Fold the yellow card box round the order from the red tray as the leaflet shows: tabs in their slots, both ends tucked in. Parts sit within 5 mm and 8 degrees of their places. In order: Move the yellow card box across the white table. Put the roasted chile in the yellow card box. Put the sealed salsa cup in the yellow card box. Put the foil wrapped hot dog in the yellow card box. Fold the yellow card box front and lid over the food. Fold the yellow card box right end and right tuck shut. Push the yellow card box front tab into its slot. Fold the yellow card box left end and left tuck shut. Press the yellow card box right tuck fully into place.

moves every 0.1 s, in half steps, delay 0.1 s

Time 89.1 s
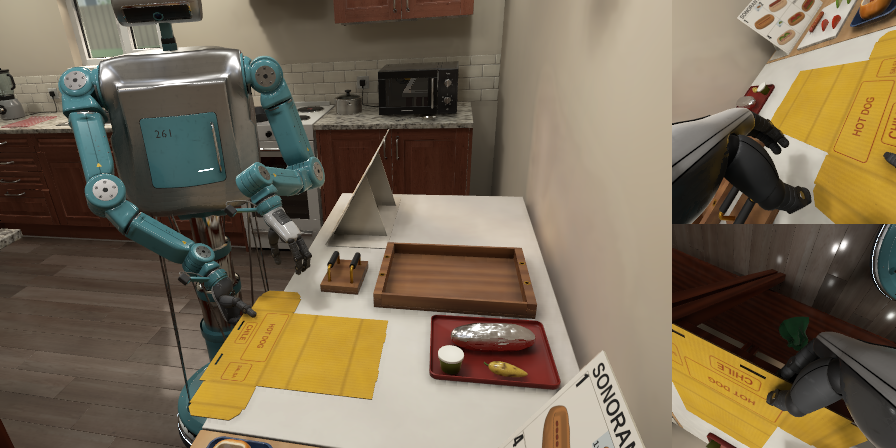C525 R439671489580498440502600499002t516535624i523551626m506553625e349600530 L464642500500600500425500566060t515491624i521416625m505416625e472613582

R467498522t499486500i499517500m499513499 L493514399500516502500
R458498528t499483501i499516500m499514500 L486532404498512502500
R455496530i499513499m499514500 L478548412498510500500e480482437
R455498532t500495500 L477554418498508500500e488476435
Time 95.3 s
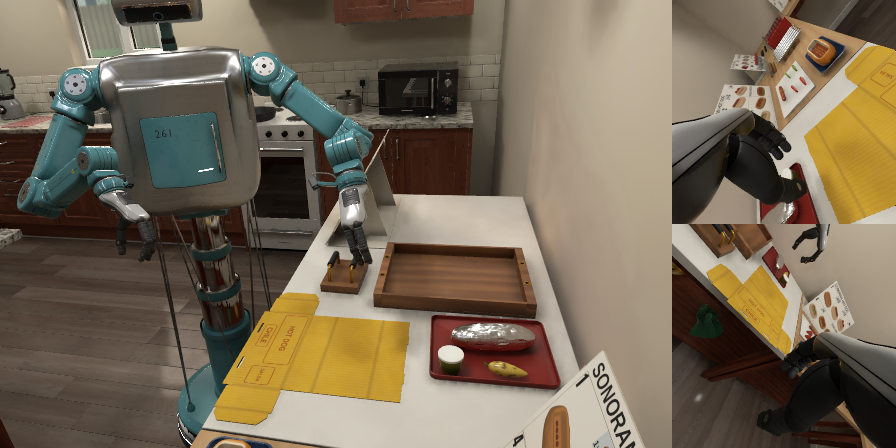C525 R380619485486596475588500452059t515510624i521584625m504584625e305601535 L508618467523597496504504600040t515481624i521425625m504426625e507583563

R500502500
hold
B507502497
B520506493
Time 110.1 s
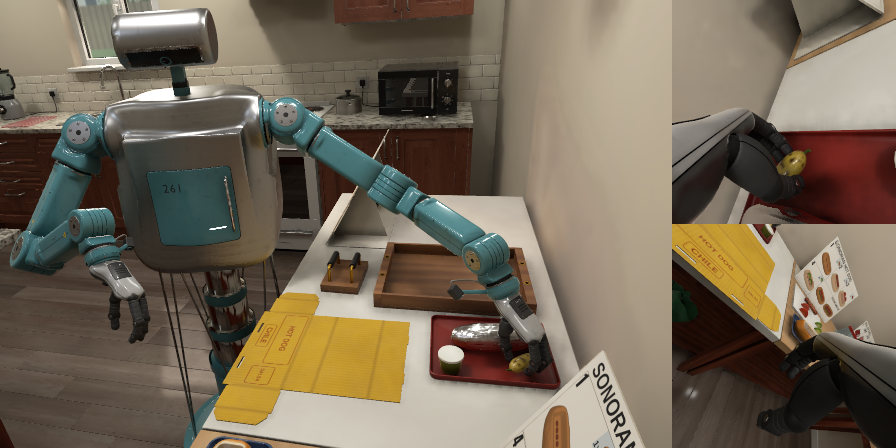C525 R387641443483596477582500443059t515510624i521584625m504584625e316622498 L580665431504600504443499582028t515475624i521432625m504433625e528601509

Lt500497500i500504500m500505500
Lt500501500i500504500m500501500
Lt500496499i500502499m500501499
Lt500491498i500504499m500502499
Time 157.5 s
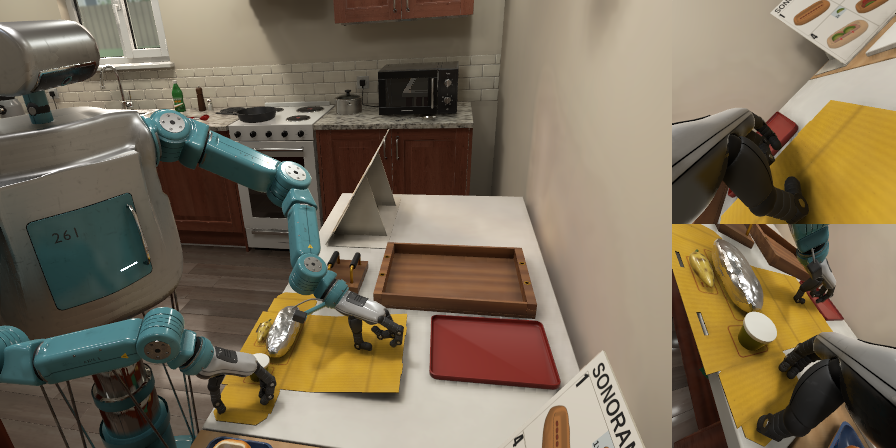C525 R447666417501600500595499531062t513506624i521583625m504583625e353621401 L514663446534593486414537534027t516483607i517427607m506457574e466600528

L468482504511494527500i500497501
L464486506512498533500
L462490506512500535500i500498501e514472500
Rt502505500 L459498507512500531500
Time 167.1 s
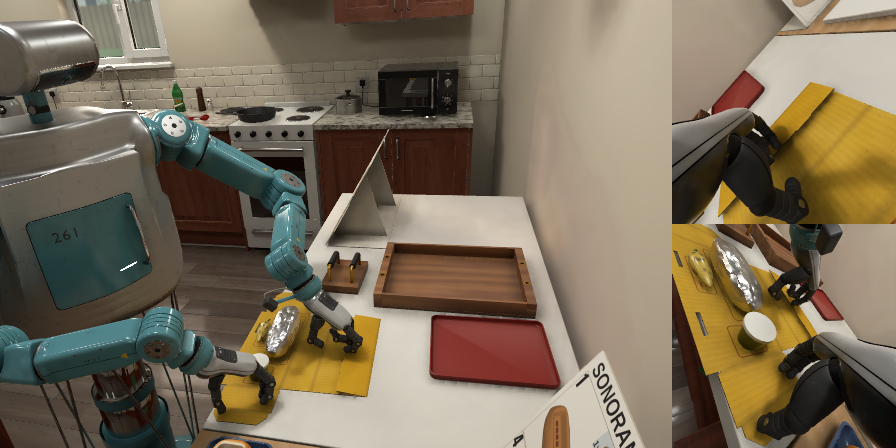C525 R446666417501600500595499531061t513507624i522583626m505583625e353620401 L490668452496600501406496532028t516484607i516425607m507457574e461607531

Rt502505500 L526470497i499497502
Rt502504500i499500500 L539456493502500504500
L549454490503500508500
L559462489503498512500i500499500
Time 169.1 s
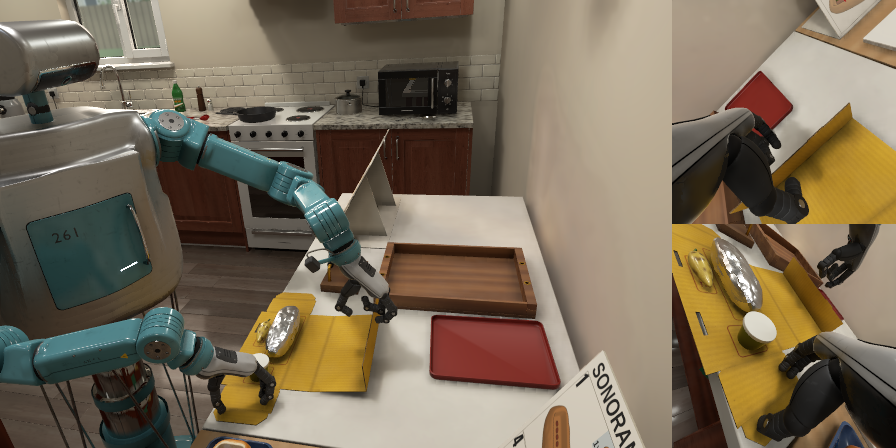C525 R447666417501600500595499531062t513506624i522583625m505583625e353621401 L506646448480598504405480522029t516484607i516423608m507457574e468597521

hold
Lt500500502i500499503m500500502
Lt502506510i500492512m499499515
Lt501515515i502481516m498482538
Lt498523513i505476511m498450546
Lt497520507i505486505m499442532
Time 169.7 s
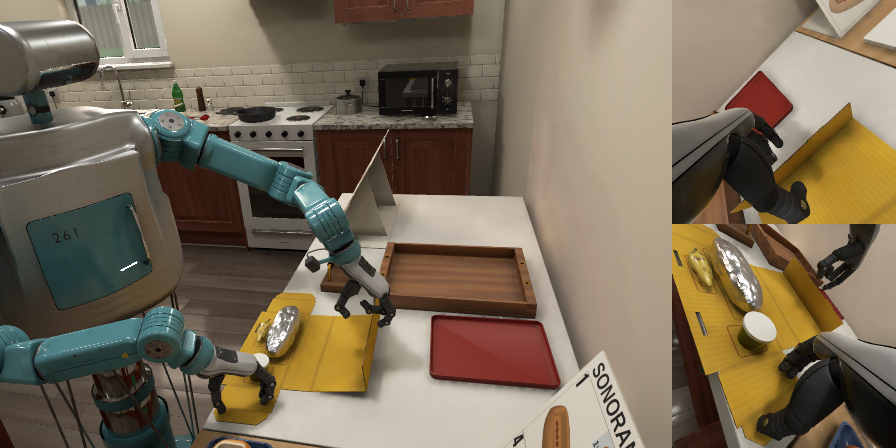C525 R447666417501600500595499531061t513506624i522583625m505583625e353620401 L506647448480598504405480522042t518491617i516412621m505455594e468597521

Lt501512501m500463512
Lt500505499i501498499m500481500
Lt500502499m500492499
Lm500494499
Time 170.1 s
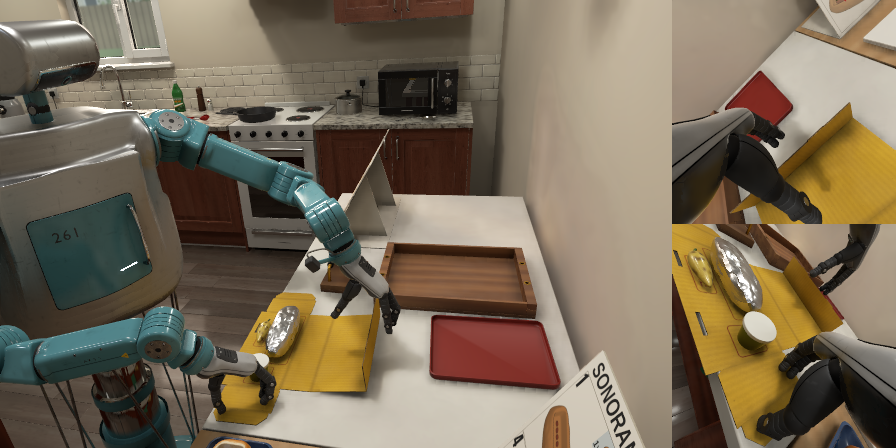C525 R447666417501600500595499531061t513506624i522583625m505583625e353620401 L506647448480598504405480522096t516511624i521397625m504399626e468597521

L500504500500500502500i500498500
L494508503501498510500
L489518505504496516500e502498496
L487534506504496514500e500504496
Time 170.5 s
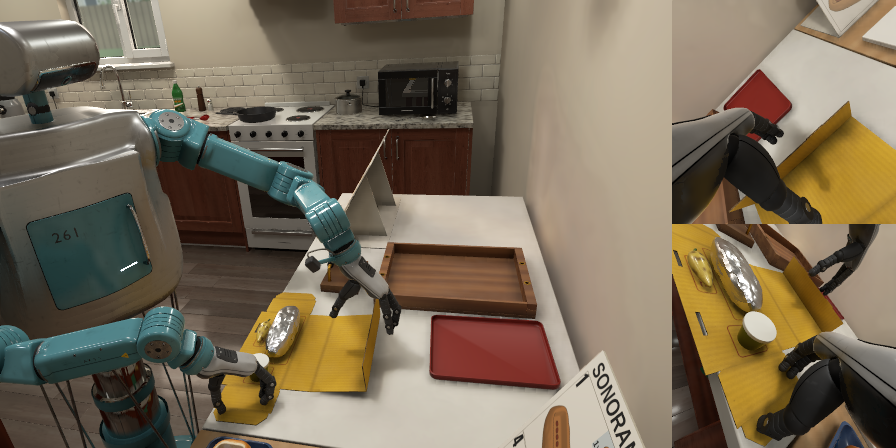C525 R447666417501600500595499531061t513507624i522583625m505583625e353620401 L505647448477597505405477521096t515512623i521393624m504394625e468597520

L486546504503496510500
L490548501501498506500
L492546501
L496542500
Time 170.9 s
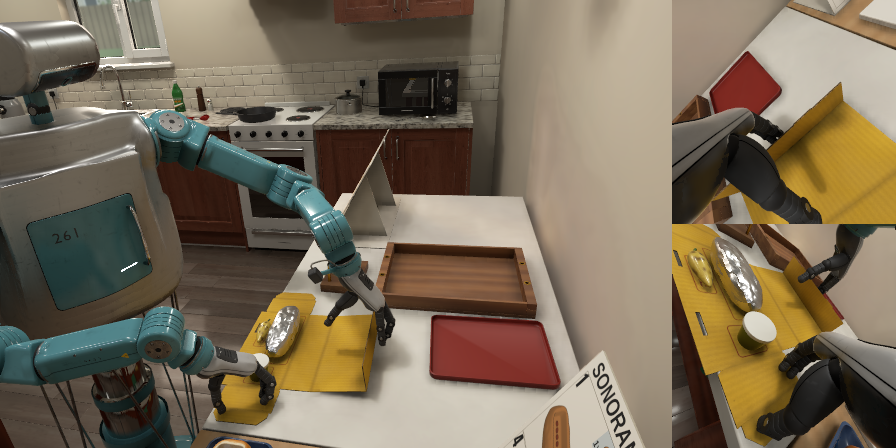C525 R447666417501600500595499531061t513506624i522583625m505583625e353621401 L501656449470595506407469518096t515512623i521394624m504394625e467600520

L496534500
L494518501
L490506501
L490502501
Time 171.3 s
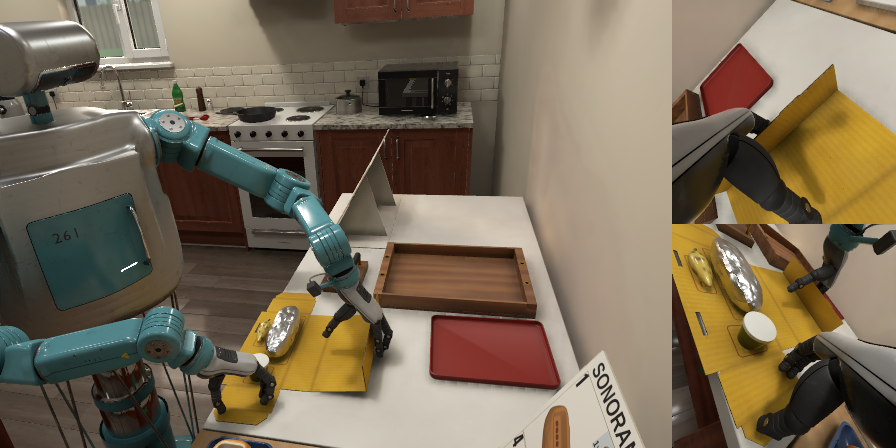C525 R447666417501600500595499531061t513506624i522583625m505583625e353621401 L500662450470595506407469518096t515512623i521394624m504394625e466602520

L492502501
hold
hold
Li500503501
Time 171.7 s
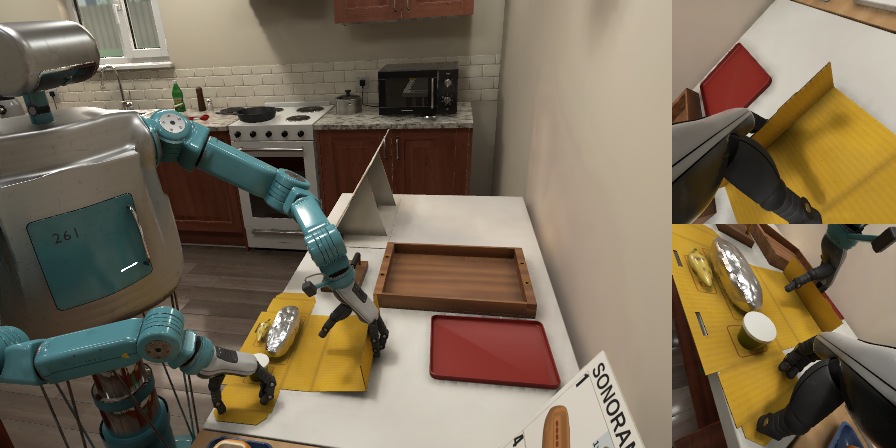C525 R447666417501600500595499531061t513506624i522583625m505583625e353621401 L498662450470595506407469518096t515512623i521393624m504394625e465602521

hold
Li500504501
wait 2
Li500503501
L498498498500500496500
L494492499499500488500i501504501
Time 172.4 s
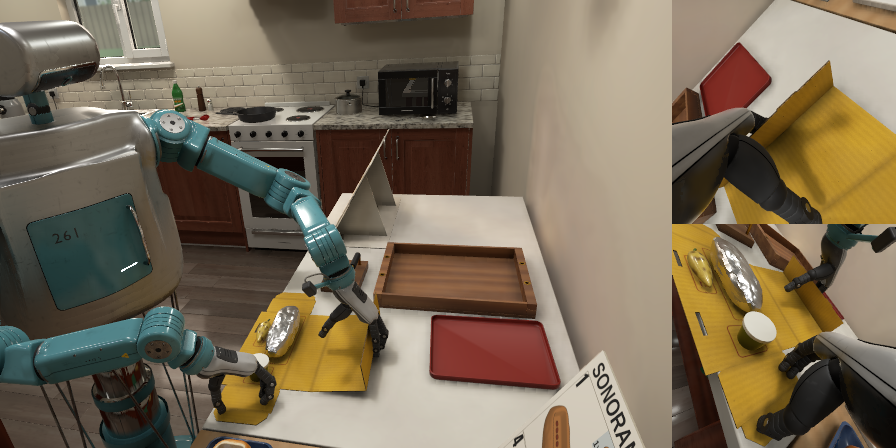C525 R447666417501600500595500531061t513506624i522583625m505583625e353621401 L498661450471596506406470518096t515512623i521393624m504394625e465602521

L488484501498500480500
L482476502497500474500
L476468503495500470500i500505502
L470462504495500472500
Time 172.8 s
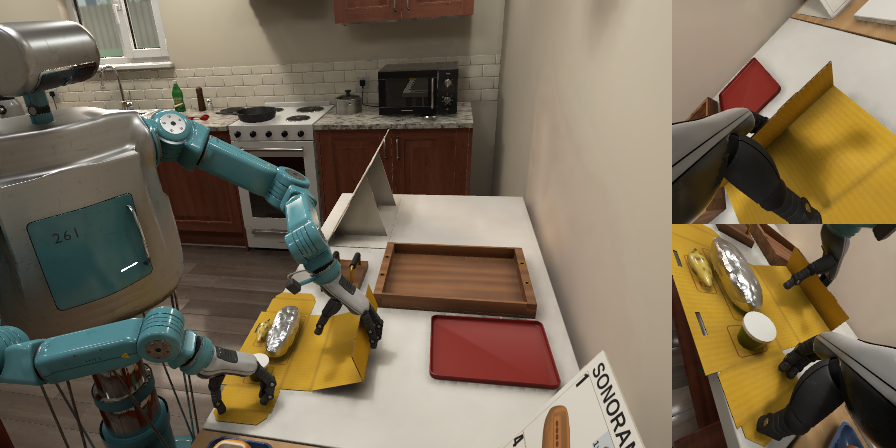C525 R447666417501600500595500531061t513506624i522583625m505583625e353621401 L495656451489599502402489519096t515512623i522393623m504394625e465602527

L468460504496500480500i499508502
L466460504499502490500i499509502
Rt502504500 L466464504502502500500i500509502
L466470504503500508500i500511503e506488501
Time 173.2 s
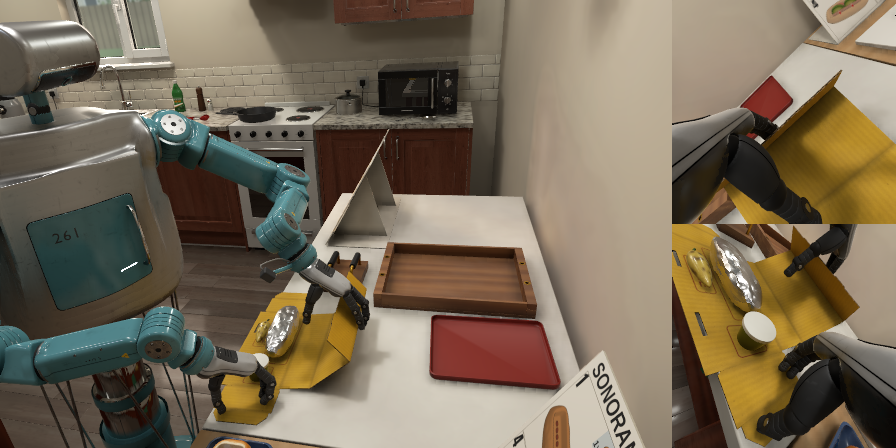C525 R447666417501600500595500531061t513506624i522583625m505583625e353621401 L489647452499600500402499519096t515512623i521396624m504394625e465601530

L474478503501500510500i500513503e506488501
Li500513503
L496500498
Rt502503501 L500504498i500508502
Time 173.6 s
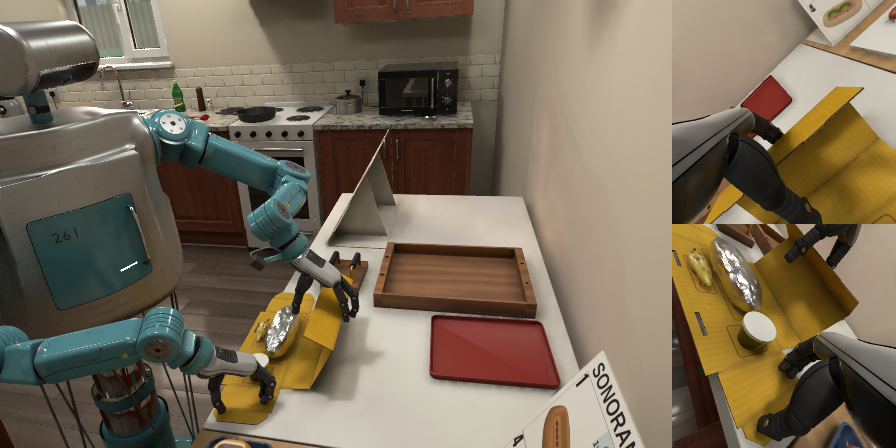C525 R447666417501600500595499531062t513506624i522583625m505583625e353621401 L486644453495600501402495519096t515512623i521406627m504394625e466600531

Li500505501
Li500503500
Li500500499
Li500498499
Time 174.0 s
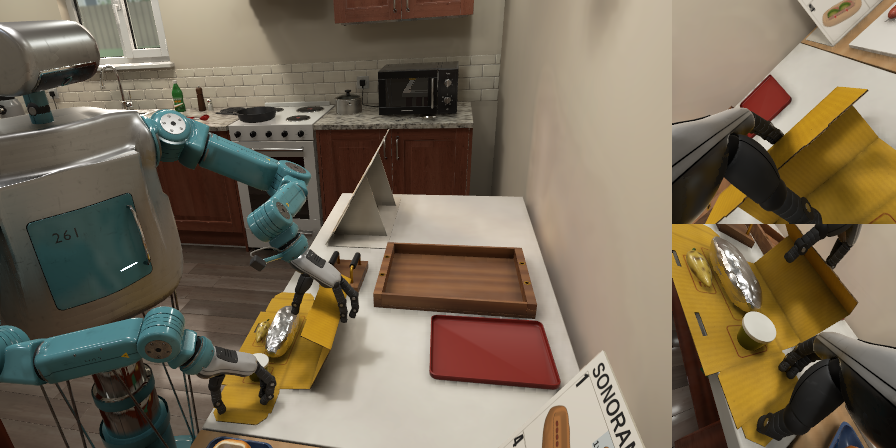C525 R447666417500600500595500531061t513506624i522583625m505583625e353620401 L485644453495600501402495519096t516512623i521408627m504394625e466600531

Rt502505500i499500500 Li500498500
hold
hold
hold
Rt502504501
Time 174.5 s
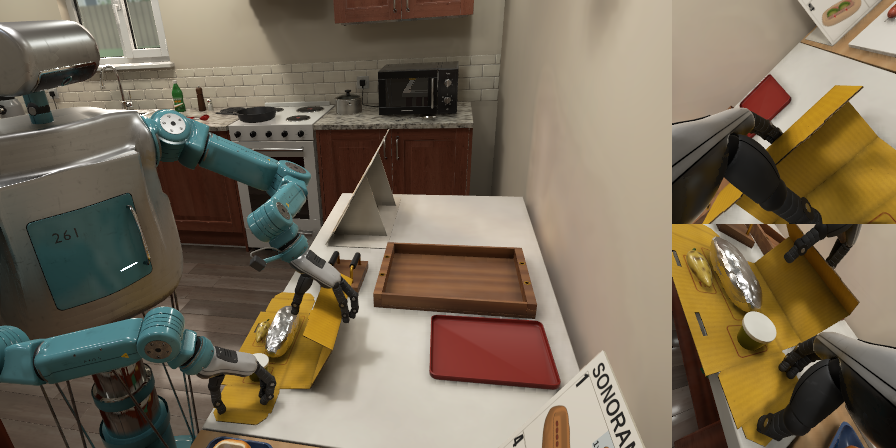C525 R447666417500600500595500531061t513507624i521583625m505583625e353621401 L485644453495600501402495519096t516512623i521404626m504394625e466600530

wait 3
Rt502505500 Li499502500
Rt502506500i500499500
Rt502507500
Rt502506500
Rt502505500
Li500502501
Rt502504501i499500501
Li501503501
hold
hold
Rt502507500i500498500m500499500 Li500502500
Rt502509500i500497500
Rt502510500
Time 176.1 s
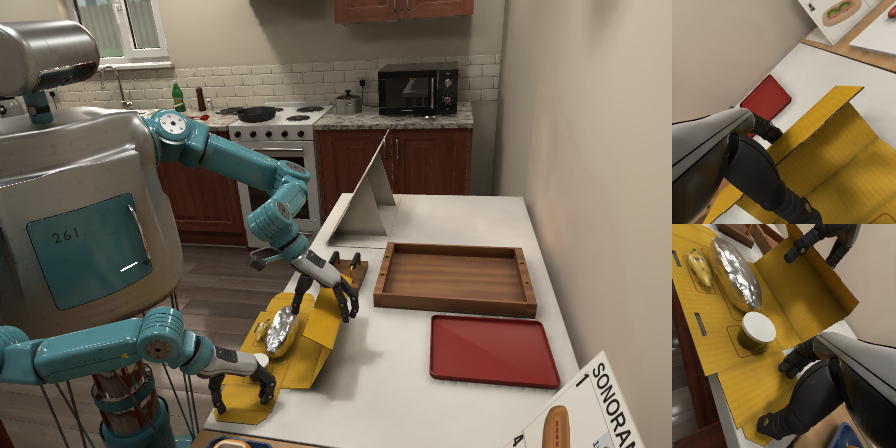C525 R447666417501600500595499531061t513507624i522583625m505583625e353621401 L485644453495600501402495519096t516512623i521404627m504394625e466600531

Rt502509500 Li500503501
Rt502508500i499498500
Rt502507500 Li500503501
Rt502506500i499499500 Li500501500
Rt502505500m500501500 Li500500499
Ri499500500 Li500499499
Rt502504500 L500498498503500506500i500501500
L500492500504500514500i500503501
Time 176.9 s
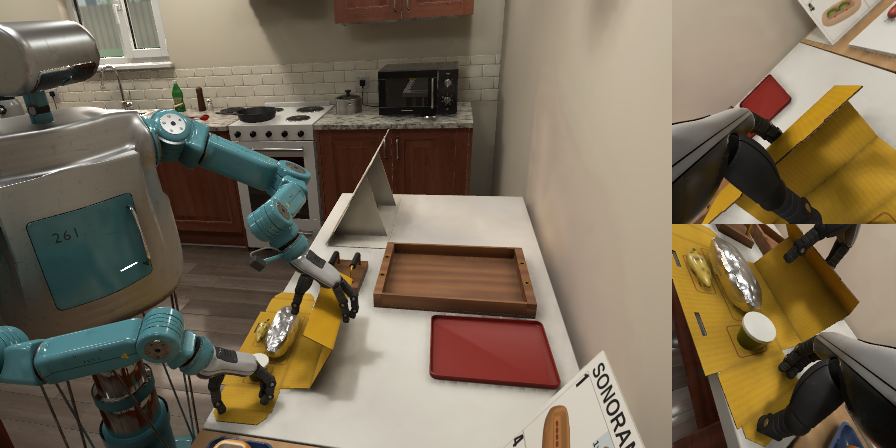C525 R447666417501600500595499531062t513506624i521583625m504583625e353621401 L485644453495600501402495519096t516512623i521403626m504394625e466600531

L502490500505498524500
Rt502504501 L502490500506498532500i500504501
L502492500506500534500i500504501
Ri500501500 L502496500506500536500
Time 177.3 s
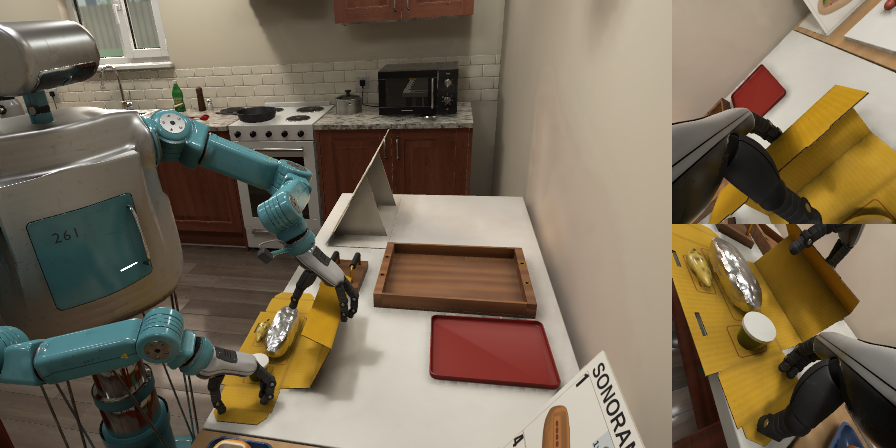C525 R447666417501600500595499531062t513506624i521583625m504583625e353621401 L484642453476597505405476518096t516512623i521404626m504394625e467598527

L504500500504500536500
L504506498504500536500i500502500
Ri499500500 L504508498506500534500
Rt502504500 L504512498506500534500
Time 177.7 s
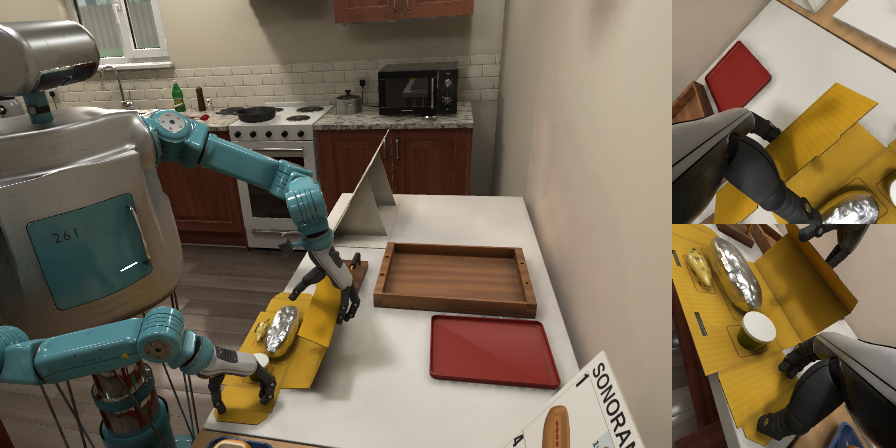C525 R447666417501600500595499531062t513507624i522583625m505583625e353621401 L484641453455589508412455517096t516512623i521406627m504394625e468597524

Rt502505500 L504516498506500534500i499501501
L506522499506500534500
Rt502504501 L504522500505500528500i499501500
L502518498502500520500i500500499
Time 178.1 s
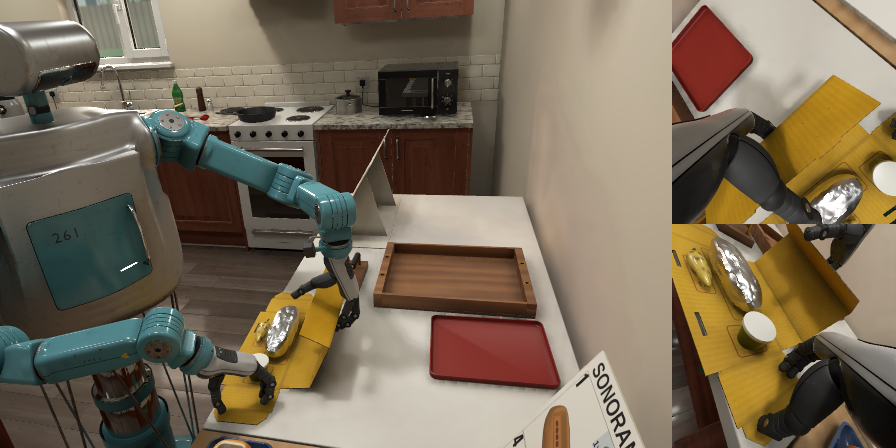C525 R447666417501600500595499531062t513507624i521583625m505583625e353621401 L484644453435575512426434514096t516512623i520403627m504394625e468598517

L502510498501500510500i500499499
L500506498
Rt502506500i500499500 Li501501500
Rt502508500i500497500m500499500 Li501502501
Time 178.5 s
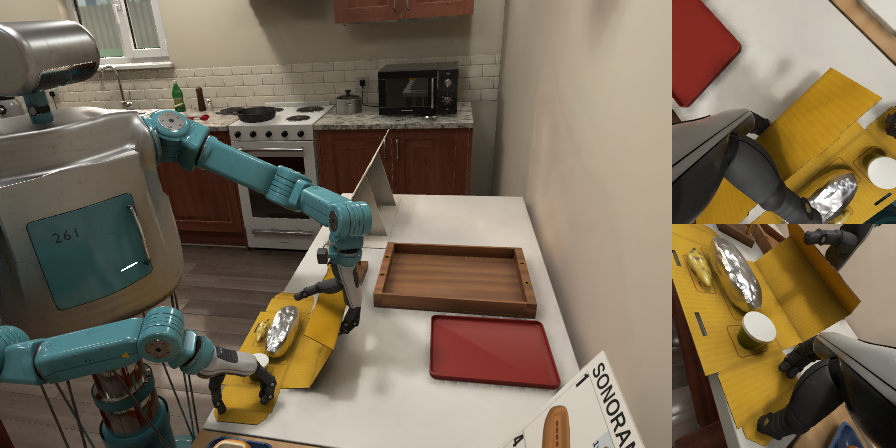C525 R447666417500600500595500531062t513507624i521583625m505583625e353620401 L484646453428568513433427513096t516512623i520401625m504394625e468598514

L502502500i501503501
Rt502507500i499498500 Li500505501
hold
Rt502506500 Li500505501
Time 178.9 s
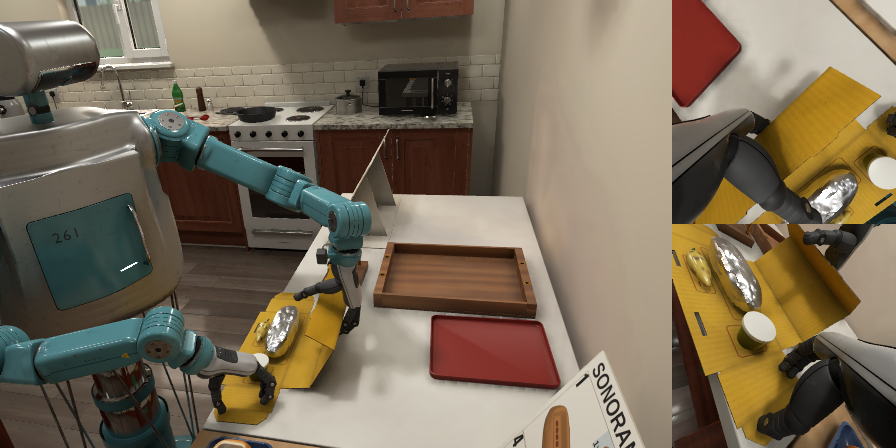C525 R447666417500600500595500531061t513507624i522583625m505583625e353621401 L484646453428569513433427513096t516512623i521402626m504394625e468598514

Ri500499501m500500501
Li500505501
Rt502505500
hold
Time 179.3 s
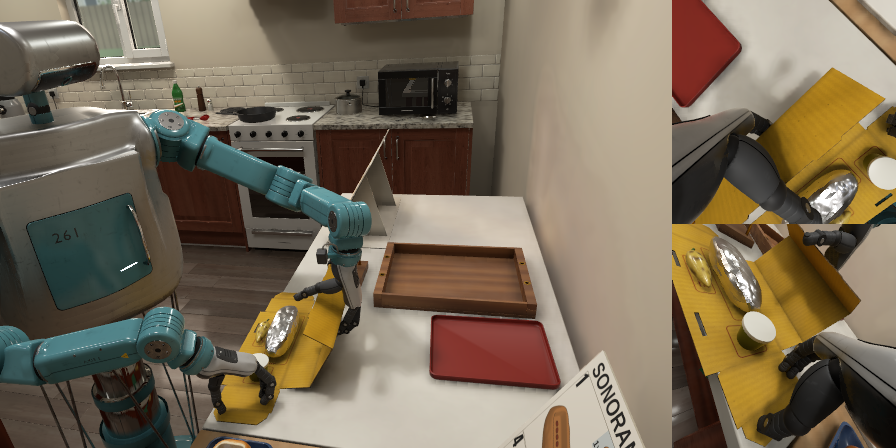C525 R447666417501600500595499531061t513507624i522583626m505583625e353621401 L484646453429569513433427513096t516512623i521404626m504394625e468598514

Ri499500500 Li500504501
hold
Rt502504501m499501500 Li500504501
hold
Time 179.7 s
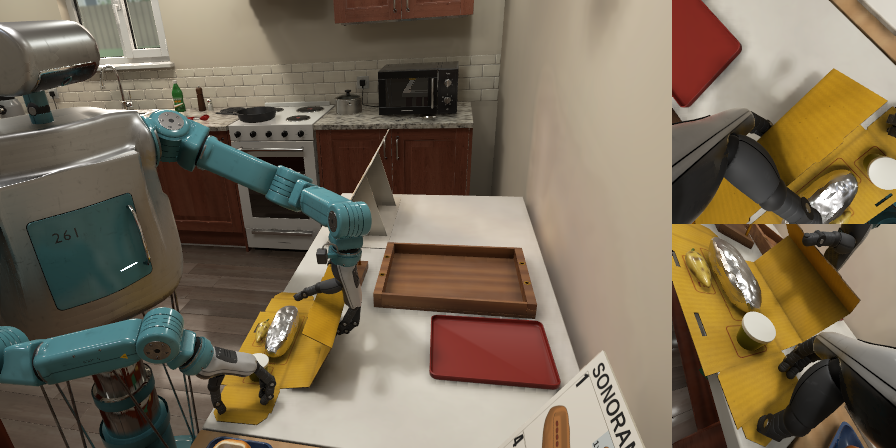C525 R447666417501600500595499531062t513506624i522583626m505583625e353621401 L484646453429569513432427513096t516512623i521405627m504394625e468598514

hold
Ri500501500m500501500 Li500502500
hold
Rt502505500i499500500 Li500501500
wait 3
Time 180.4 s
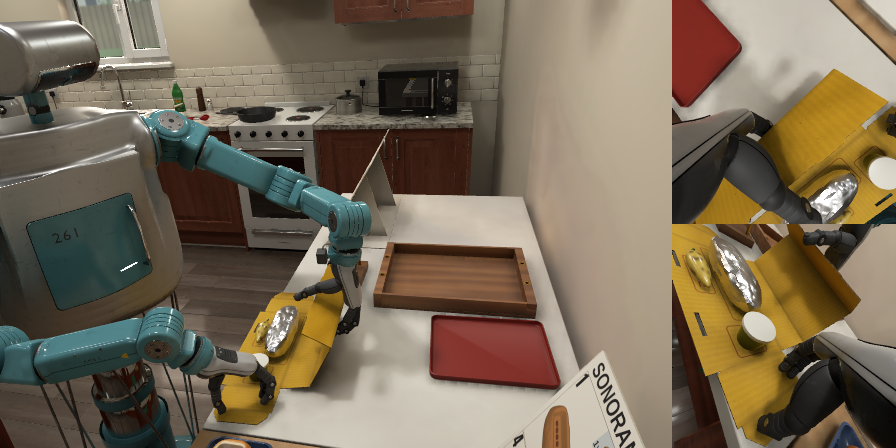C525 R447666417501600500595499531062t513506624i521583625m504583625e353621401 L484646453428569513433427513096t516512623i521405626m504394625e468598514

hold
Rt502504500
hold
hold
hold
Rt502503501i500501500
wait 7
Rt502504500
hold
hold
hold
Rt502503501
hold
hold
hold
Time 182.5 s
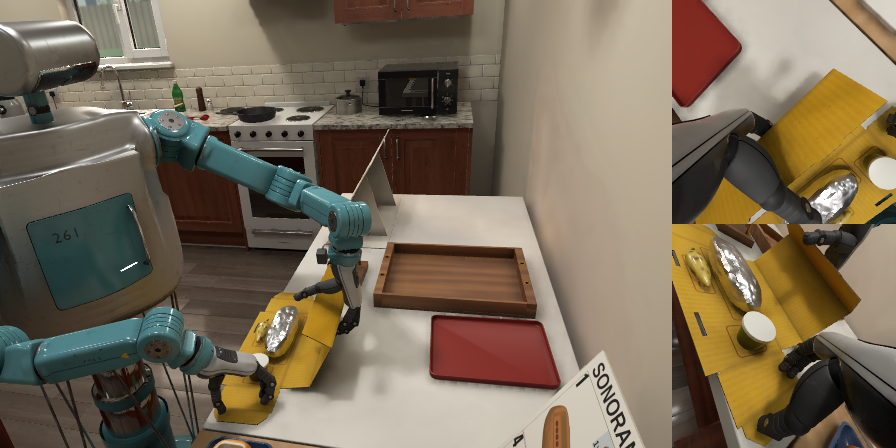C525 R447666417501600500595499531062t513507624i522583625m504584625e353621401 L484646453428569513433427513096t516512623i521405626m504394625e468598514

Rt502504500i499500500
Rt502505500i499499500
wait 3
Rt502504501i500500501
hold
hold
Rt502505500i499500500
Rt502508500i499498500m500499500
Rt502509500i499497500m500498500
Rt502508500
Ri500498500m500499500
Rt502507500
Rt502506500
Ri499499500m500501500
Rt502505501
Rt502504501i499500500
hold
Li501502500
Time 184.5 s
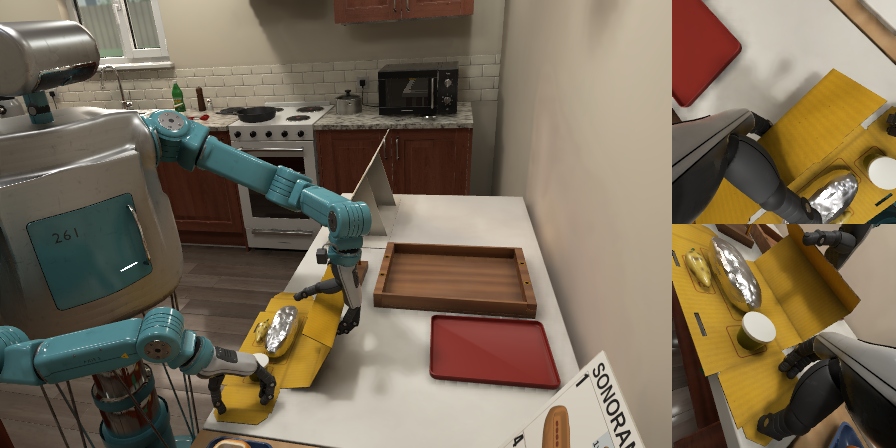C525 R447666417501600500595499531061t513507624i521583625m504583625e353621401 L484646453428569513433427513096t516512623i521405626m504394625e468598514

Rt502505500
Rt502506500i500499500
Li500502501
Rt502505500 Li500503501
hold
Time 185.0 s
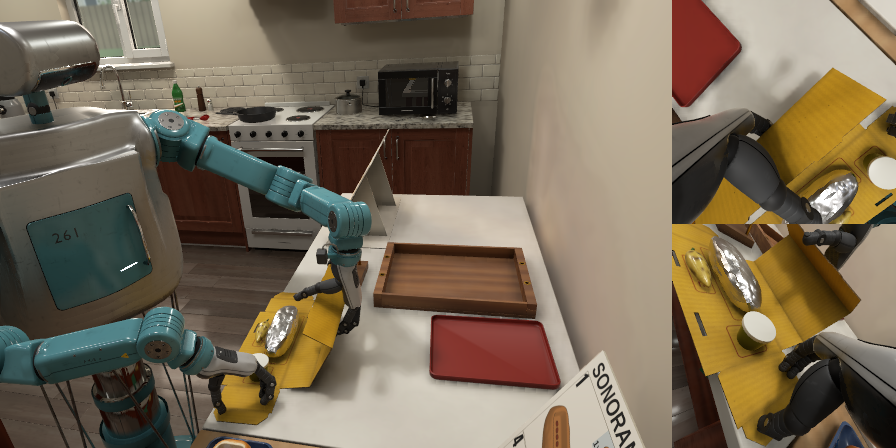C525 R447666417501600500595499531061t513507624i522583625m504583625e353621401 L484646453428569513433427513096t516512623i521404626m504394625e468598514

Rt502504500i499500500
hold
hold
Rt502504501
Rt502503501
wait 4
Li499502500
hold
Rt502504500
hold
hold
Rt502503501 Li500503501
hold
hold
hold
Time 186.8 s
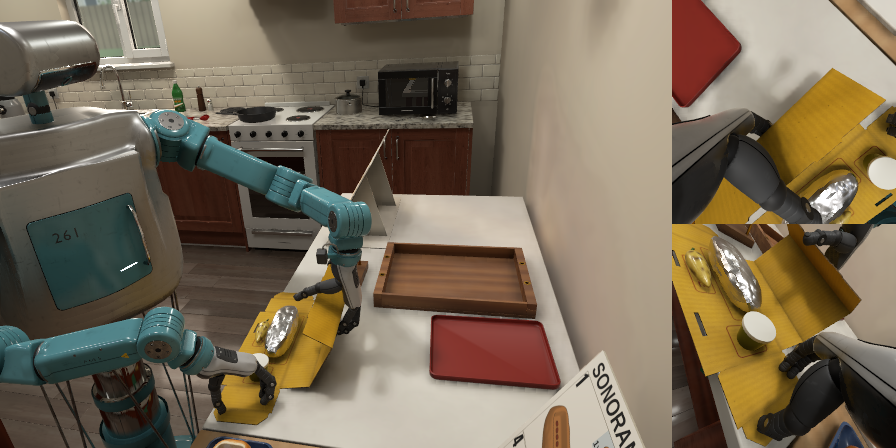C525 R447666417500600500595500531061t513507624i521583625m504583625e353620401 L484646453428569513433427513096t516512623i521405627m504394625e468598514

Rt502505500i500499500 Li501504501
Rt502506500 Li501503501
Ri500498500 Li501502500
Ri500499500 Li500501500
Rt502505501
hold
Rt502504501i499500501
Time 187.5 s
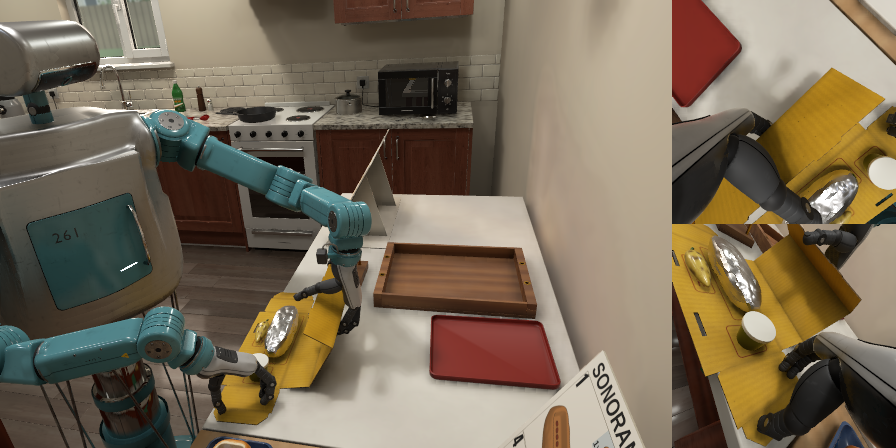C525 R447666417500600500595500531061t513507624i522583625m504583625e353621401 L484646453428569513433427513096t516512623i521404627m504394625e468598514

Li500501500
Rt502507500i499498500
Rt503510500i500496500m500498500
Rt503512500i500495500 Li500501500
Rt503511500
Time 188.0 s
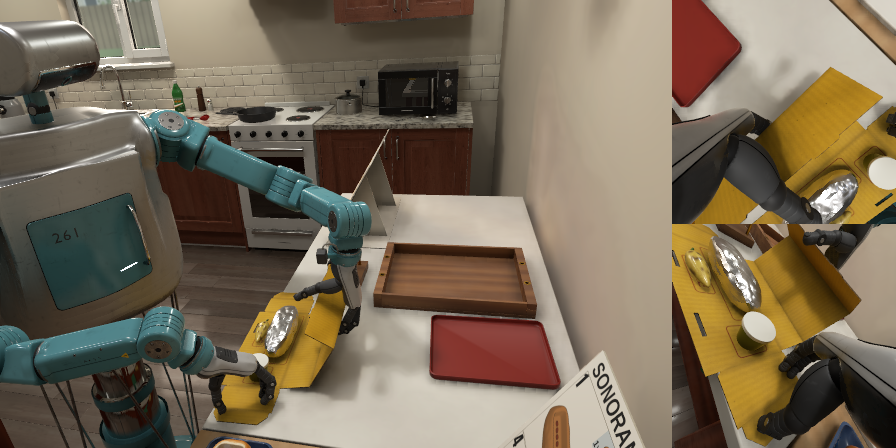C525 R447666417500600500595500531061t513507624i522583625m504583625e353620401 L484646453428569513433427513096t516512623i521403626m504394625e468598514

Rt502509500i499496500m500499500 L500502500500500502500
Rt502508500i499497500 L496508500501500510500
Rt502506500i499498500m500501500 L490514503502500518500i500503501
Rt502505500i499499500 L486518502504500516500i500504501
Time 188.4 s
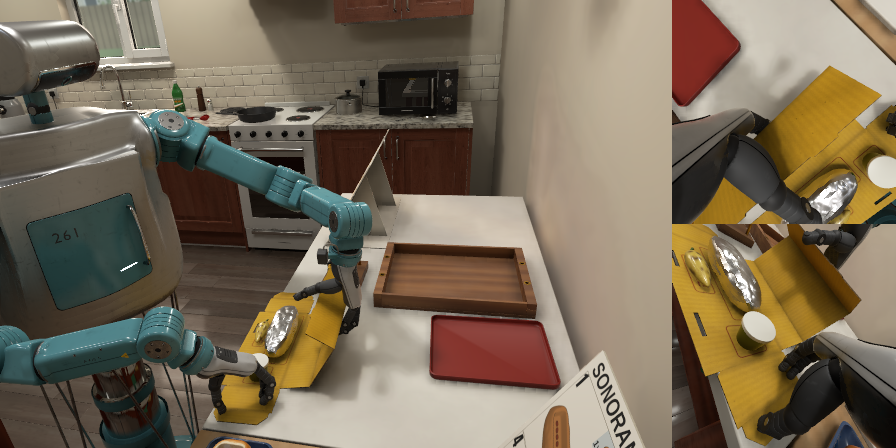C525 R447666417501600500595499531061t513507624i522583625m504582625e353621401 L483646454425565514436424512096t516512623i521401626m504394625e467598513

L480516502503500510500i500505501
Rt502504500 L472502503499500494500i500506501
Ri499500500m500502500 L466486506498500480500
L460482505496500470500i501507502
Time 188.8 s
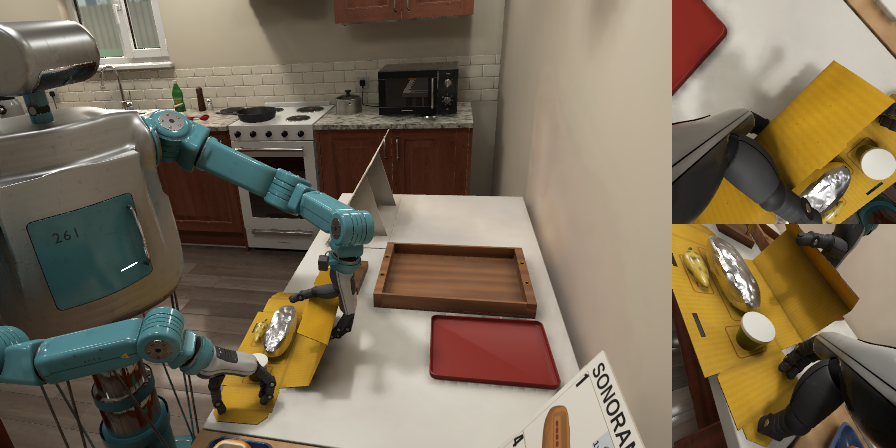C525 R447666417501600500595499531061t512506624i522583625m504582625e353621401 L479647455425565514436424512096t516512623i520400625m504394625e467600518

Rt503504501 L458484505494500468500i501508502e498498551
L460490505494500468500i501509502
L464494504495500470500
L470498502495502476500
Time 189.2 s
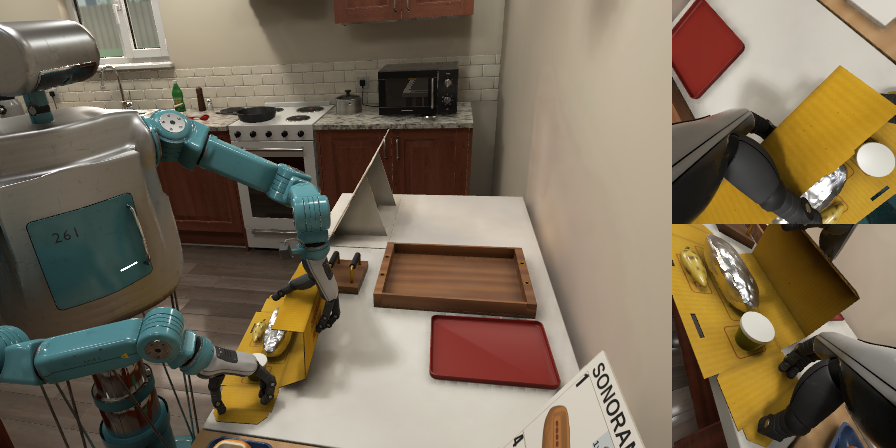C525 R447666417501600500595499531062t512506624i522583625m504584625e353620401 L472645456444582510419443514096t516512623i521401626m504394625e466600527

Rt503507500i499499500m500499500 L478500501498502484500i501509502
Rt503508500 L488502499
Lt499499500
Rt503507501 L496504498
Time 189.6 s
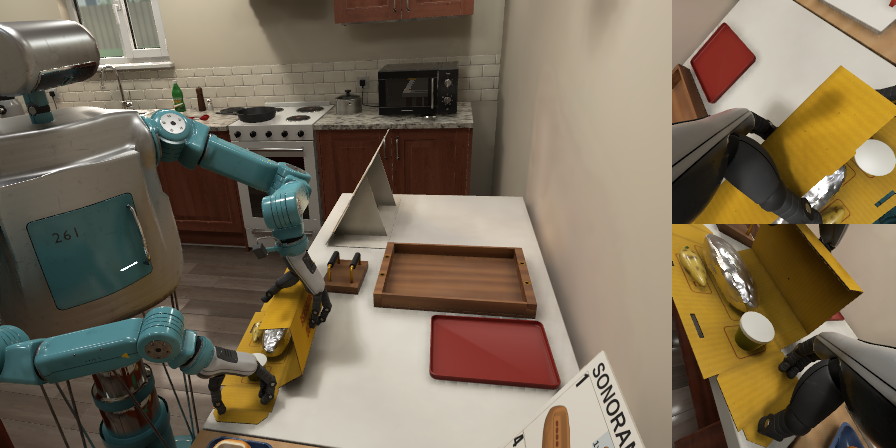C525 R447666417501600500595499531062t512506624i522583625m504584625e353620401 L469644456453588509413452515096t516513622i521402626m504394625e466600528

Rt503506501 Li500508501
Ri500500501m500500501 Lt500499500i500507501
Lt500497500
Ri500499500 Lt500495501i501507501
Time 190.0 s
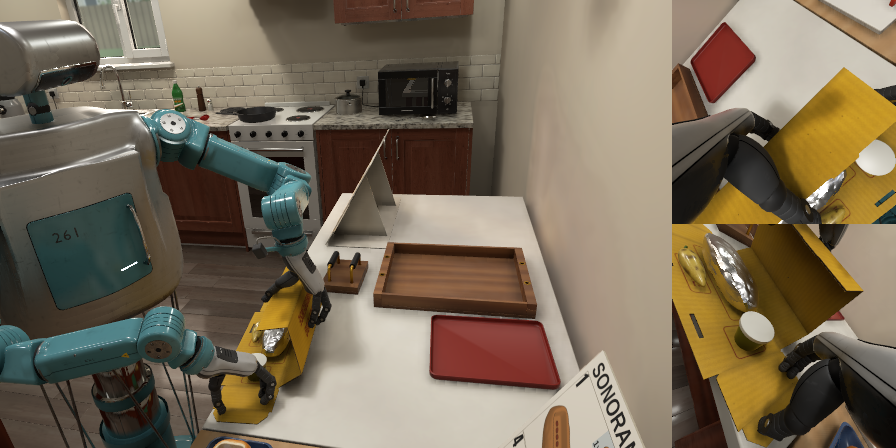C525 R447666417501600500595499531061t512506624i522582625m504583625e353620401 L469644457453588509414452515096t515511622i521403626m504394625e466600528

Rt503507500 Lt500496501
Rt503508500m500499500
Lt501498501i501507502
Rt503507500 Li500508502
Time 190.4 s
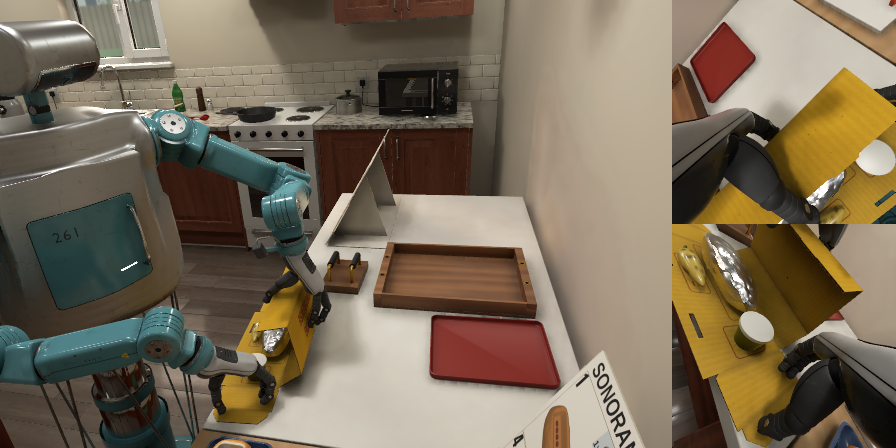C525 R447666417501600500595499531061t512506624i522582625m505583625e353620401 L469644457453588509414452515095t515508623i521404626m504394625e466600528

Rm499500500 Li500506501
Rt503506500i499500500 Li501505501
R494526497 Lt500500499
R494530497t503505501 Li501504500
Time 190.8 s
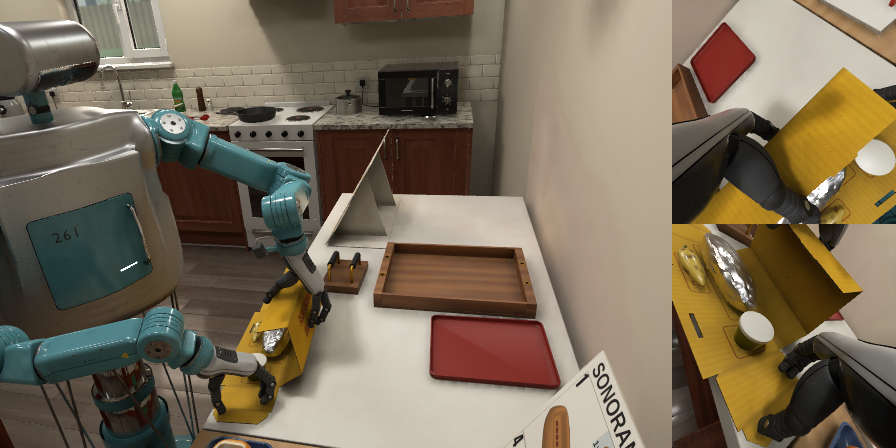C525 R447666417501600500595499531062t512506624i522583625m504583625e353621401 L469644457453588509414452515095t516508624i521403626m504394625e466600528

R491536495m500501501 L496504496498500502500t500501500
Ri500501501 L486504498497496494500t500504500
Rt503505501 L473502497498494486500i501507502
L464504498497496476500
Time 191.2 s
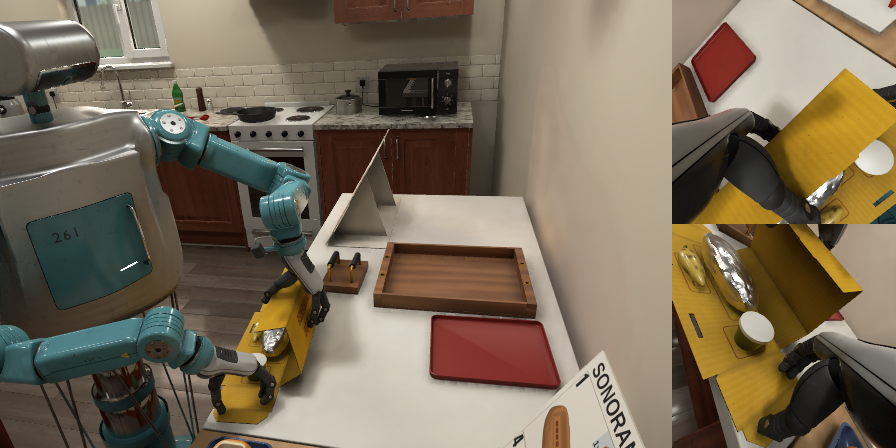C525 R447666417501600500595499531062t512506624i522582625m504583625e353620401 L468644457455589507412454514096t516510623i521402626m504394625e465600529

Rt503504500 L462510500496498468500t500501500i500508502
L464514502496500464500i501505501
L466516502496502464500i501503500
Rt503504501 L468518502496502464500i501502500
